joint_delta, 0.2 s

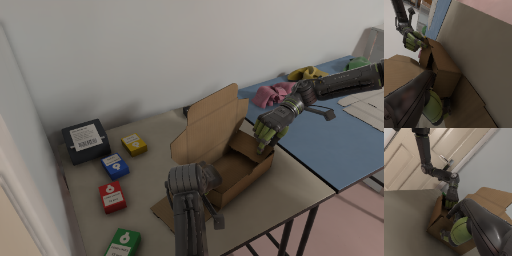R joints 91 27 -119 66 4 56 68, 518 -19 53, -2 53 -85, -18 83 53, 15, tips 16 27 124, 15 69 125, 7 44 70, -10 41 62, -22 40 57. L joints 31 38 -25 101 64 -69 -63, 531 199 1, 48 8 -87, -14 99 2, 0, tips 10 -33 109, 20 -45 105, 6 -46 63, -10 -43 53, -22 -42 50. Torso joints 286. Base. Camera 70 495 616, 69 -42 -59, -54 -84 -3

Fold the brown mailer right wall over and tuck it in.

R496493502494501498500486t500505499i501494499m500500500r500500500l500500500 L493494496474513502486500t510478486i503511491m500501500r500500502l501501501 B500500500
